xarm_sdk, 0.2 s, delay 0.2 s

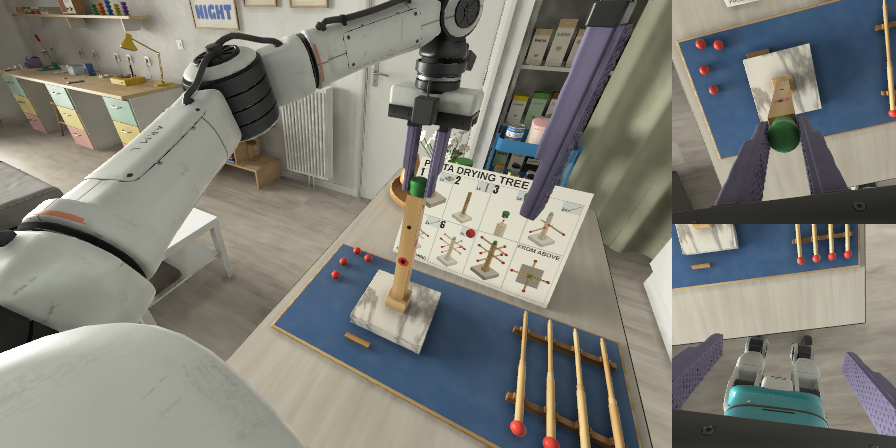R 372 21 509, 0 0 -100, 0 -100 0, 128. L 577 295 362, 0 0 -100, 18 -98 0, 31. Base. Head 45 36. Camera 132 62 624, 57 57 -59, 71 -71 0
right.set_servo_cartesian([371.8, 21.4, 509.4, -179.9, 0.0, 0.0])
right.set_gripper_position(850)
left.set_servo_cartesian([577.2, 295.4, 362.1, 179.8, 0.0, 10.4])
left.set_gripper_position(204)
base.move(0.0, 0.0, 0.0)
head.move(45.1, 35.9)

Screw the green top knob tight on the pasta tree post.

right.set_servo_cartesian([371.8, 21.4, 509.6, -180.0, 0.0, 0.0])
left.set_servo_cartesian([577.4, 295.3, 362.1, 179.8, 0.0, 7.2])
left.set_gripper_position(280)
base.move(-0.1, 0.0, 0.0)
head.move(45.1, 36.0)
